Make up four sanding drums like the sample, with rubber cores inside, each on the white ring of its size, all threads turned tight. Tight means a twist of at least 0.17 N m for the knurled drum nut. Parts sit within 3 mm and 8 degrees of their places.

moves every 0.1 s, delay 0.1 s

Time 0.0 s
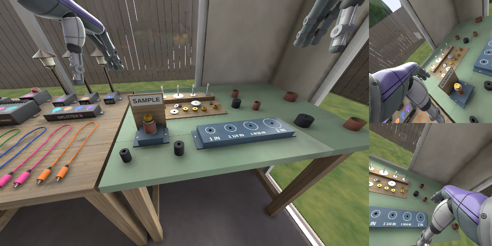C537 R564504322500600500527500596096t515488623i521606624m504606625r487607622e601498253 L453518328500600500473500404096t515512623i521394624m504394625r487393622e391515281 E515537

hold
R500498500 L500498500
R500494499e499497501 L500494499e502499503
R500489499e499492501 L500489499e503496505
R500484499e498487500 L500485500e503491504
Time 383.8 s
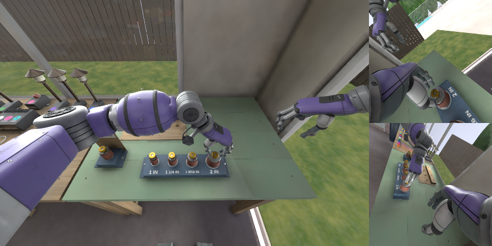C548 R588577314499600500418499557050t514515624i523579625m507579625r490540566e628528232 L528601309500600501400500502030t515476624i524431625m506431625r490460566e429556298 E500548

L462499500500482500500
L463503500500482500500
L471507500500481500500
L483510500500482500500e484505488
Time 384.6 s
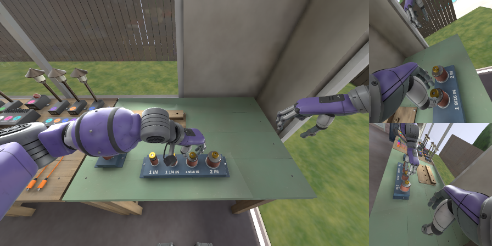C548 R588577314499600500418499557050t514515624i524579625m507579625r490540566e628528232 L509606309500600501411500454030t515476624i524431625m507431625r490460566e413561288 E500548

L500505499
hold
hold
hold
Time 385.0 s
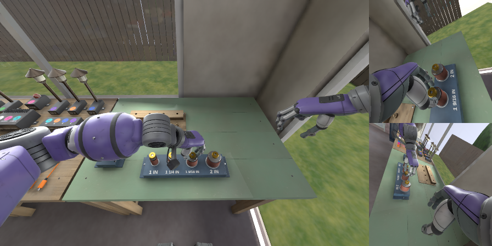C548 R588577314499600500418499557050t514515624i524579625m507579625r490540566e628528232 L509608309500600501413500451030t515476624i524431625m507431625r490460566e413562287 E500548

L501500501t500496500i500505500m500505500
Lt500490500i500510500m500510500
Lt500489500i500511500m500511500
Lt500498499i499499499m500500499
Lt501490496i499500498m499501497r500500498
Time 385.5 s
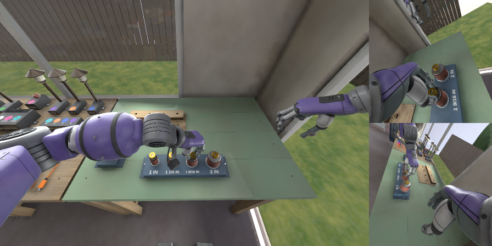C548 R588577314499600500418499557050t514515624i524579625m507579625r490540566e628528232 L509608309500600501413500451019t515472625i524439626m507438626r490460566e414562287 E500548

Lt502480493i498505497m499506496r500500497
Lt503476491i498510497m499509496
L501499501500501500500t502478492r500500497
L501499501500508500500t502477492i499512497m500511496r500500497
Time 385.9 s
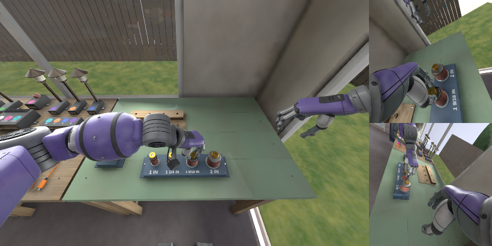C548 R588577314499600500418499557050t514515624i524579625m507579625r490540566e628528232 L509608309500600500413500451017t515469623i523437625m505438624r490460562e414562287 E500548

L501499501500515500500i499512496
L501500500500519500500m500510496r500500497
L501500500500520500500t500476491m500509496
L501500500500520500500t499476491r500499497
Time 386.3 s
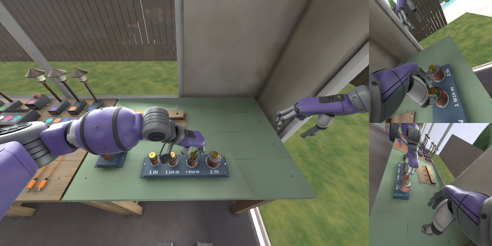C548 R588577314499600500418500557050t514515624i524579625m507579625r490540566e628528232 L509608309500600501404500471016t518470624i524438625m506440624r490460559e413560288 E500548

L501500499500520500500
L501499499500520500500t496476491m500507497
L501499499499519500500r500499499
L501499499499512500500
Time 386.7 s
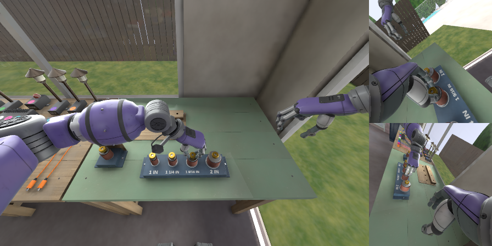C548 R588577314500600500418500557050t514515624i523579625m507579625r490540566e628528232 L509608309500600500400500503016t520470624i524437625m506441624r490459557e415556291 E500548

Lt493476491r500499499
hold
Lt492476491r500499499
L501500498500502500500
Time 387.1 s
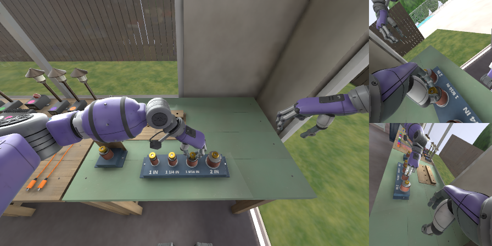C548 R588577314499600500418500557050t514515624i524579625m507579625r490540566e628528232 L509608310500600500400500507016t520470624i524437625m505441624r490458556e415556291 E500548

L501500498500506500500t491476491
L501499498500509500500
L501499499500507500500t490476491m501506497
hold
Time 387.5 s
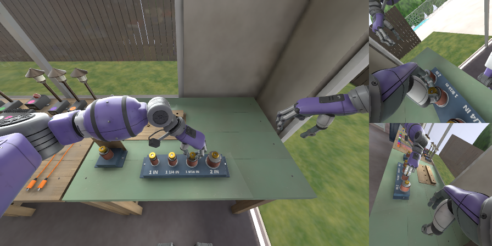C548 R588577314499600500418500557050t514515624i523579625m507579625r490540566e628528232 L509608309500600500401500515016t520469624i524438625m505440624r490457555e416556292 E500548

hold
Lt490477491i498510497m500509497
L500500501
hold
hold
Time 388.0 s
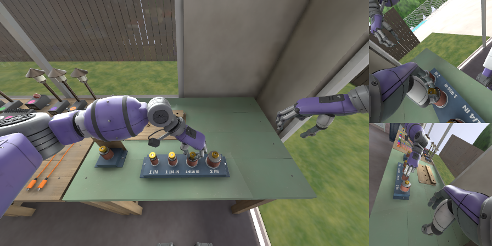C548 R588577314499600500418499557050t514515624i524579625m507579625r490540566e628528232 L509608309500600500401500516016t517469624i523440624m506438625r490457555e416556292 E500548

L501500501
Lt493480492i499507497m500509496
L501500502t496492497i500503499m500504498
L501500502500501500500t500501500i500499500m500499500
L501500502500502501500i500499500
L500499502t499501500i500498500m500498500
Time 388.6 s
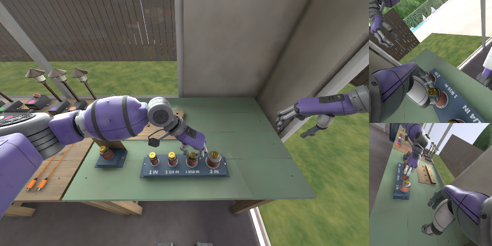C548 R588577314499600500418499557050t514515624i524579625m507579625r490540566e628528232 L509608309500600500401500517019t518472624i523439624m506437625r490457555e416556292 E500548

L500496501500500500500t499501500i500498500m500497500
L500491500m500498500
L498487500t499506500i500492501m500492501r500501503
L495484501500499500500t498512500i500486501m500488500r500501505
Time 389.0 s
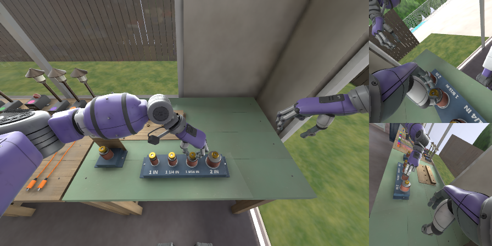C548 R588577314499600500418499557050t514515624i524579625m507579625r490540566e628528232 L509605309500600500401500517023t517473624i523436624m506434625r490457555e416555293 E500548

L485483501500497500500t498512500i500486501m500488500r500501505
L475483502500495501500m500492500r500501506
L464482504500493500500t499503500r500501505
L457481505500492500500r500501504
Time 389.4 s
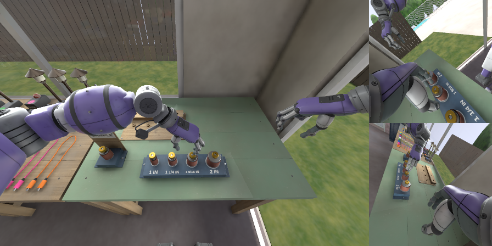C548 R588577314499600500418499557050t514515624i524579625m507579625r490540566e628528232 L499597310500600501401500510050t516486624i523421626m506421626r490459563e407550288 E500548

L453481505500492500500r500501503e464484473
L454482505499492500500e467482472
L454483505499491500500
L453483505500491501500
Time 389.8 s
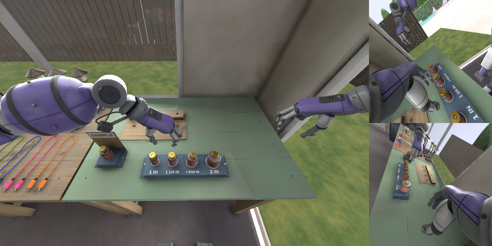C548 R588577314499600500418499557050t514515624i523579625m507579625r490540566e628528232 L479588313500600500400500497050t515486624i523421626m506421626r490460566e392543276 E500548

L453484505500492501500
L453484505500492500500
L454485505499491500500
L456486505499491500500
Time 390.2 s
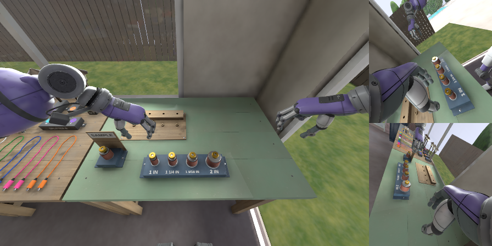C548 R588577314499600500418499557050t514515624i524579625m507579625r490540566e628528232 L458581315500600500401500484050t515486624i523421626m506421626r490460566e383538261 E500548

L462488505500493501500
L470491503500495501500
L479494503500496500500
L487496502500497500500
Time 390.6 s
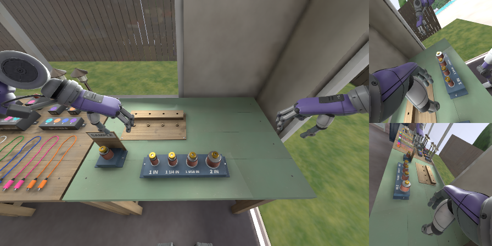C548 R588577314499600500418499557050t514515624i524579625m507579625r490540566e628528232 L445577316500600500403500476050t515486624i523421626m506421626r490460566e379535254 E500548

L493498501
hold
hold
hold
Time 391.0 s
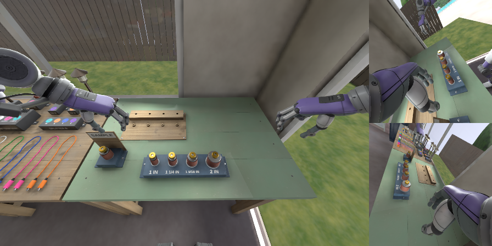C548 R588577314499600500418499557050t514515624i524579625m507579625r490540566e628528232 L443577316500600501403500474050t515486624i523421626m506421626r490460566e379535252 E500548

hold
hold
hold
hold
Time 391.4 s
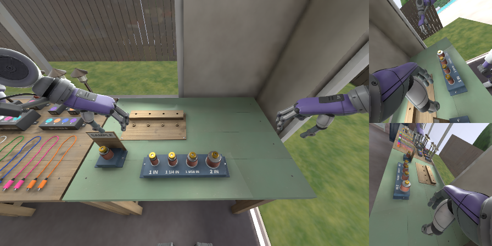C548 R588577314499600500418499557050t514515624i524579625m507579625r490540566e628528232 L443577316500600500403500474050t515486624i523421626m506421626r490460566e379535252 E500548

hold
hold
hold
hold
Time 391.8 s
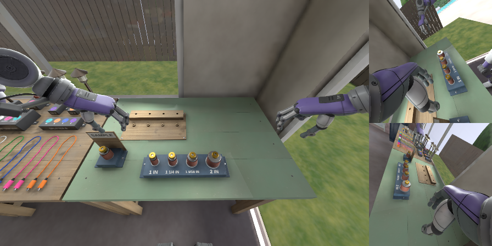C548 R588577314499600500418499557050t514515624i524579625m507579625r490540566e628528232 L443577316500600501403500474050t515486624i523421626m506421626r490460566e379535252 E500548

done
